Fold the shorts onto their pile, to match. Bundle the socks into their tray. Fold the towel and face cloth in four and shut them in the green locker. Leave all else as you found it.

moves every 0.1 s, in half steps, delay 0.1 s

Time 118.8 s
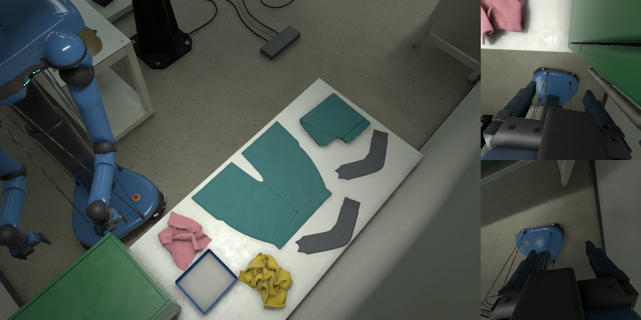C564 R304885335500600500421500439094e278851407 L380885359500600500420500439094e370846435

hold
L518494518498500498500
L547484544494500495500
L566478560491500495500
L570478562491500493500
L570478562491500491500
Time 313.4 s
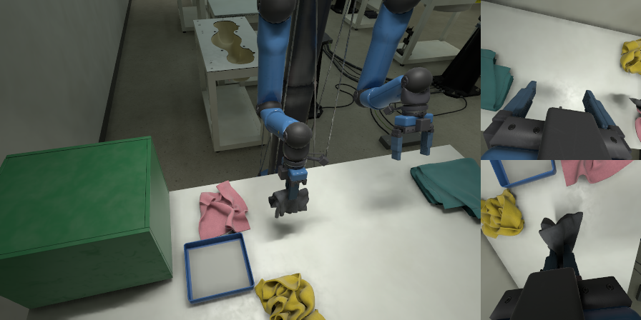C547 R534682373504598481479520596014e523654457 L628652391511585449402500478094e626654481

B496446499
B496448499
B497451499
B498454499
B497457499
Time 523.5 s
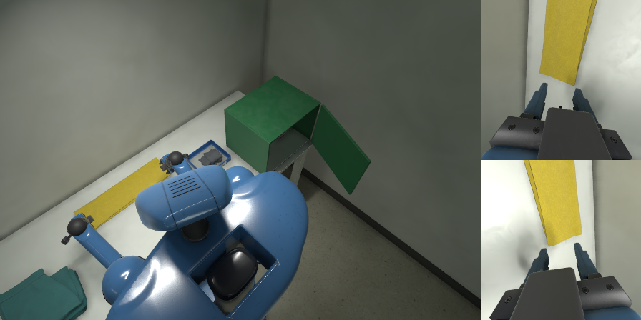C553 R394827482457583535441445560055e470817412 L314827403466584543559555440055e389816332

R476474494497502494500 L506474525492498497500
R486484497498502496500 L503484514
L501494506
hold
L500498498500500500500
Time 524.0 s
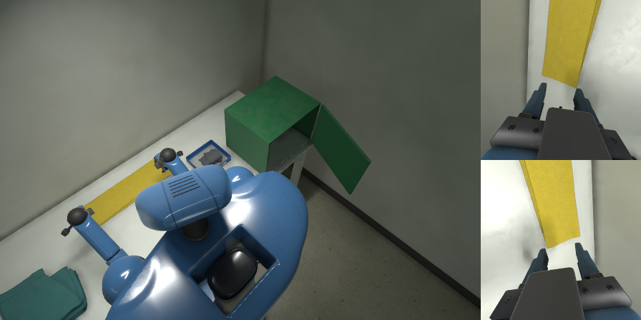C553 R391824481460585534441447561055e465815414 L315824406467585541559552439055e387813337

R500498500500500500483 L500500498500498500500
R502494498502500500500 L498502496500492498500
R505488494504500502500 L497502494503484494500
R507486493 L497502492503480492500
R509484493502500502500 L497502492503480494500
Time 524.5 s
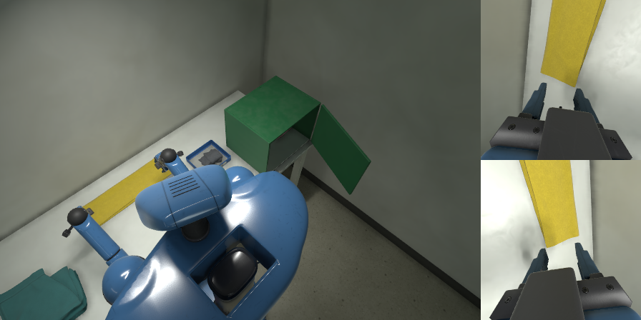C553 R392822480459584536441445560038e466815413 L314825404466586538569550448055e387813337

R509484493504500504500 L497504492505480494500
R509484493504500504500 L495504492505478492500
R507482493504500502500 L495502490503476492500
R507482493504500502500 L495502490503476492500
R509482491504500502500 L497504490503476492500
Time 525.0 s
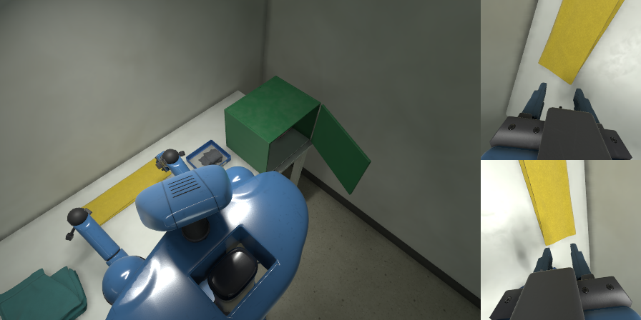C553 R394817478456581538443442558038e467817412 L313826402464587534581547464055e387813337

R509480491504500504500 L497506490503474492500
R509480491506500505500 L497506490505472492500
R511478491506500505500 L495504488505472490500
R511478491506500505500 L495504486505472490500
R509476491 L495504488505470490500
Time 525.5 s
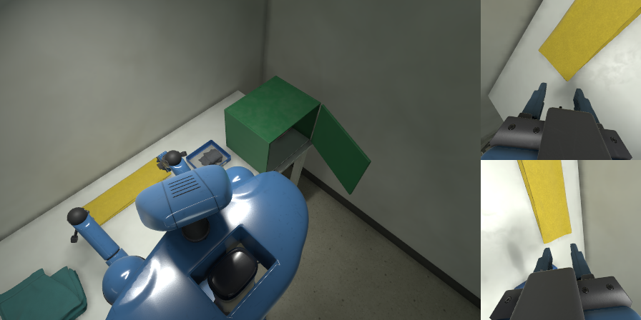C553 R397811475453577543446436555038e469818410 L311827399463589527591540492055e386813337

R509476489504500502500 L495506488505468488500
R511476489506500505500 L495506488505468488500
R511476489506500505500 L495506486505468490500
R511474489506500505500 L495506486505468490500
R511474489506500505500 L495506486505466488500
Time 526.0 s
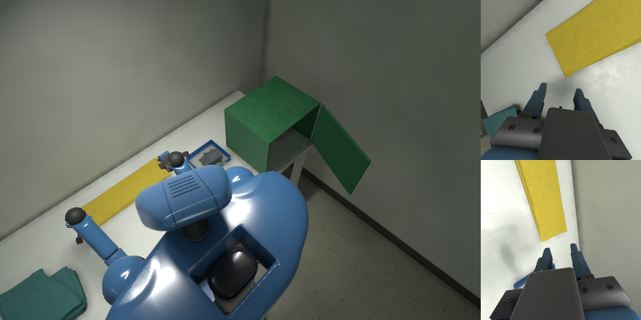C553 R400804472450573546448432552038e470819408 L310829395466592520593530523055e385812337

R511476489506500505500 L495504488503466488500
R511476489506500505500 L495504488503468490500
R511476489506500505500 L497506488505468490500
R511476489506500505500 L497506488505468490500
R511476489506500505500 L497504488505470490500
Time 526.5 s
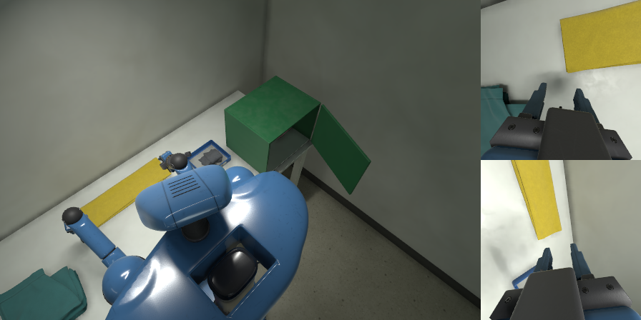C553 R403798469447568550451427548038e472820407 L309831392469594514583519552055e383811338

R509478491504500504500 L497504488505472490500
R509478491504500504500 L497504488505472490500
R509478493506500505500 L497504490505472490500
R509480493 L497506490505474490500
R509480491504500502500 L497506490503476492500
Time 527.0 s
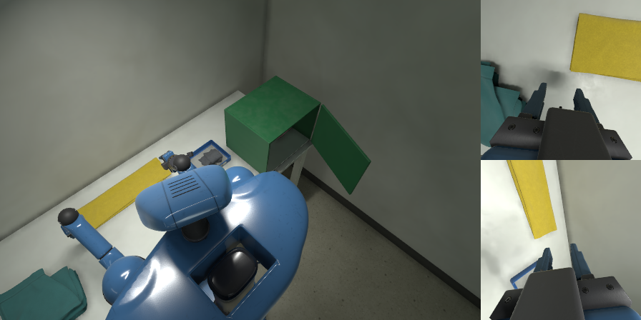C553 R406792467444564553454423545038e472820406 L308832389474596511569510571055e381809338

R509480491504500504500 L497504490503476492500
R509482493504500504500 L499502492503476492500
R509484493504500502500 L499502492503478492500
R507484493504500502500 L499502492505480494500
R507484493504500502500 L499504492505480494500
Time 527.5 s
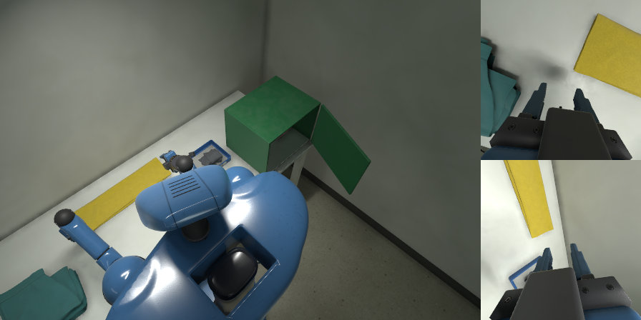C553 R408787465442560555457420542038e472820406 L307833386479597509551503586055e379808338

R507484493504500502500 L499504494503480494500
R507486495504500502500 L497502494503482494500
R504492498502500502500 L498502496502490496500
L500500498500496498500
R500498500
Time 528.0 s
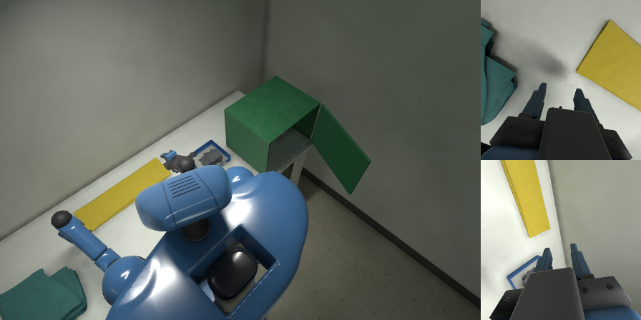C553 R409785464441558556458419540038e472820405 L307834385482598508541500591055e378808338

hold
B500500499
B502499491
B505496476
B508492460
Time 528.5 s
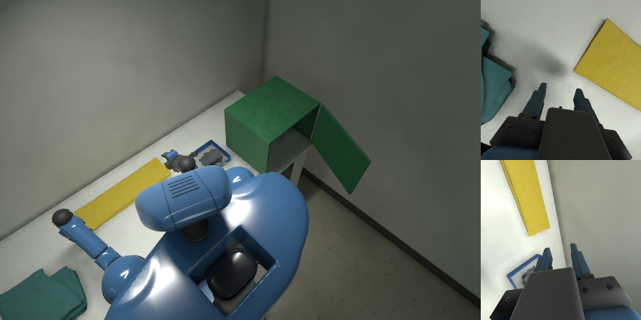C553 R413784467444558559459419541038e475820407 L309834391483598509544499590055e378808342

B510489448
B511487439
B511486435
B511487436
B510489442
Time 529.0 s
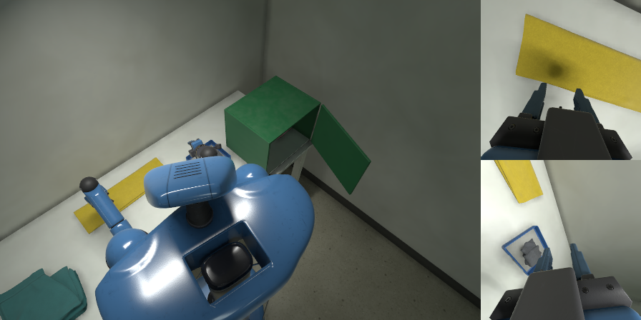C553 R451785489460558570471419551038e493820414 L331834442485598513565500576055e384808373

B509491453
B506494467
B503497483
hold
hold
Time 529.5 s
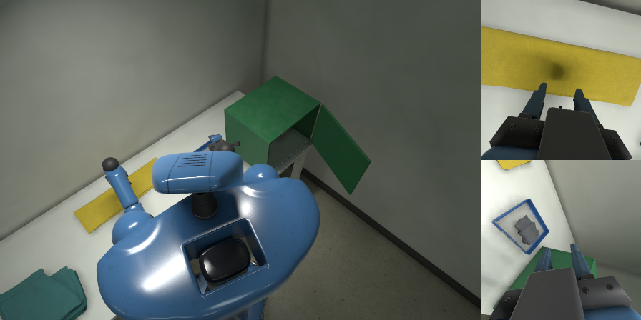C553 R465785494466558574475419553038e502820416 L341834457486598514571500570055e389808387

hold
hold
hold
hold
hold
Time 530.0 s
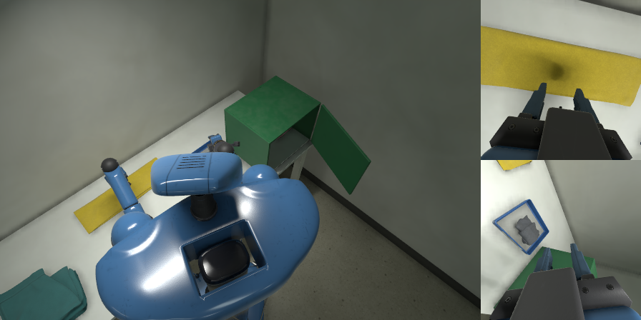C553 R464785493466558574475419553038e502820416 L341834456486598514571500570055e389808387

hold
L496514504496500498503
L491530511495500493500
L491540515493500491500
L491544513491500491500
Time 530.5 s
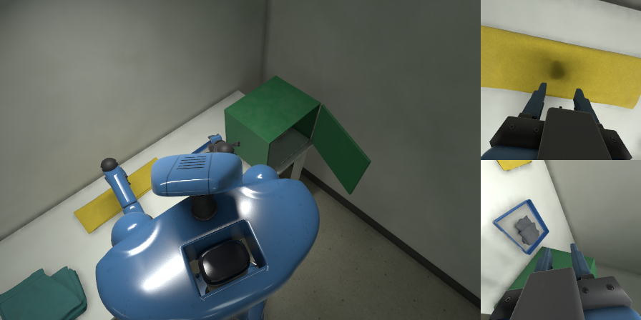C553 R464785493466558574475419553038e502820416 L339840458490599510571500570058e387805389

L491548513491500491500
L493552509491498489500
L493552505491498491500
L495548506494500495500
L498542504496500496500
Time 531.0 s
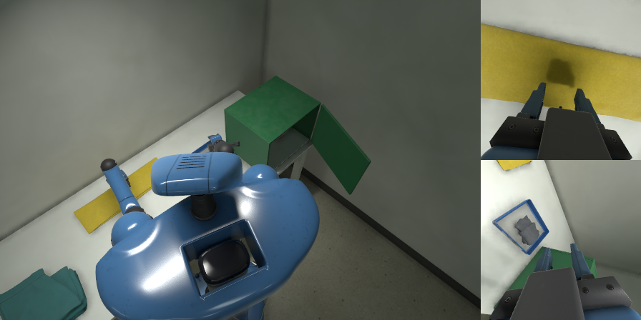C553 R464785493466558574475419553038e502820416 L337854461499600501571500571058e383799394

L498534502
L500520500
L500504500500502500500
hold
L500498500500500500500
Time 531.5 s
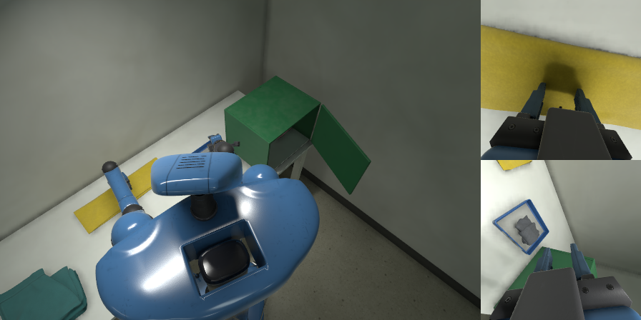C553 R464785493466558574475419553038e502820416 L337859461500600500571500570058e382797395

hold
L500502500
L500504500
L500504500
L500502500
L500502500
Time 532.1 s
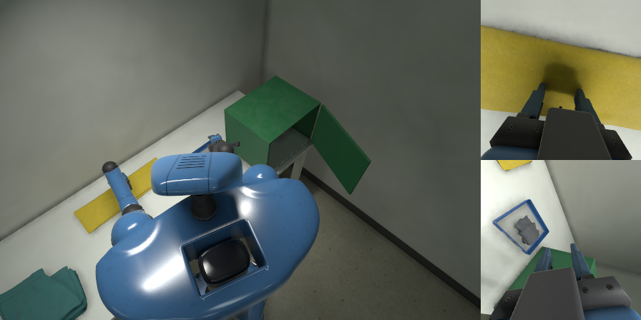C553 R464785493466558574475419553038e502820416 L337860461500600500571500570058e382797395

L500504500
hold
L502502500
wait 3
L500502500500500500493
L500504500
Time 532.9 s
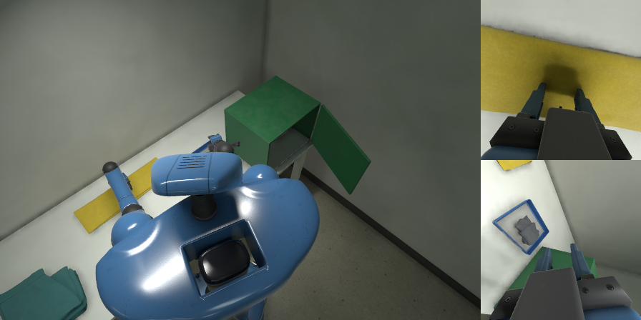C553 R464785493466558574475419553038e502820416 L337861461500600500571500570058e382797395

hold
L500504498
hold
hold
L500506500500500500494
hold
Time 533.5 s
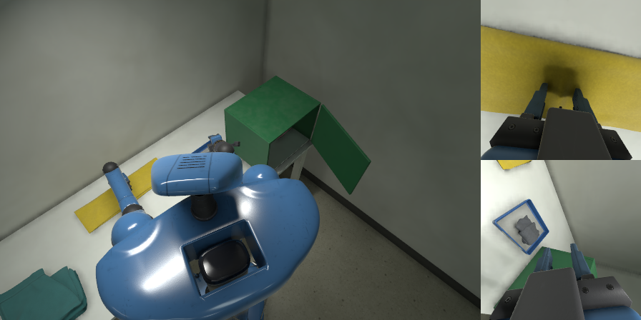C553 R464785493466558574475419553038e502820416 L337861461500600500571500570046e382797395

hold
hold
L500506498500500500493
hold
hold
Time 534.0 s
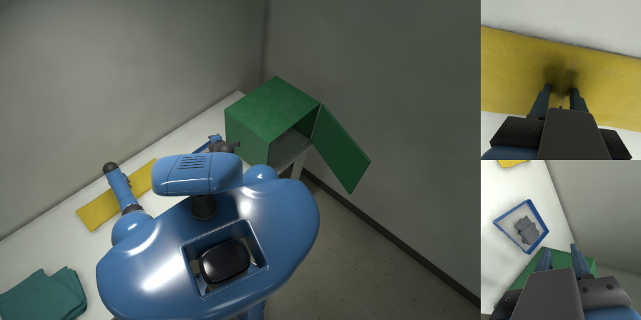C553 R464785493466558574475419553038e502820416 L337861461499600501571500570039e382797395

hold
L500506498498500498493
hold
hold
L500508500
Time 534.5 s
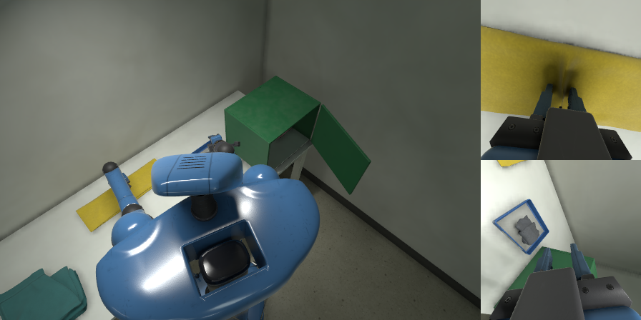C553 R464785493466558574475419553038e502820416 L337861461500600500571500570033e382796396

L500508500500500500493
L500506498
hold
hold
L500506498500500500492
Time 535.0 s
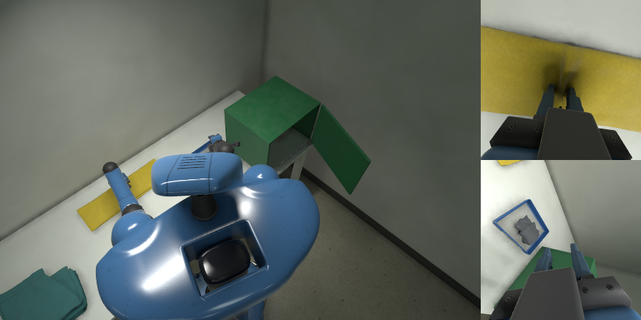C553 R464785493466558574475419553038e502820416 L337861461500600500571500570021e382797396

L500508498
hold
hold
L500508498498500500492
hold
hold
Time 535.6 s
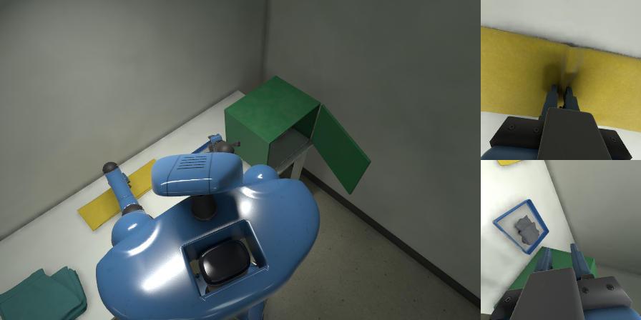C553 R464784493466558574475419553038e502820416 L337861461500600500571500570015e382797396

hold
L502508498500500498492
hold
L500508498
hold
L500508498498498500494
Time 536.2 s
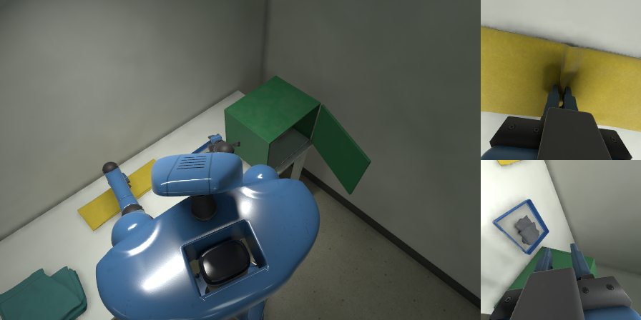C553 R464785493466558574475419553038e502820416 L337861461500600500571500570011e382797395

hold
hold
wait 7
R498496500 L500506498
R498486500e500484500 L500494498e500488498
R498470502e500468498 L500476498e500470498
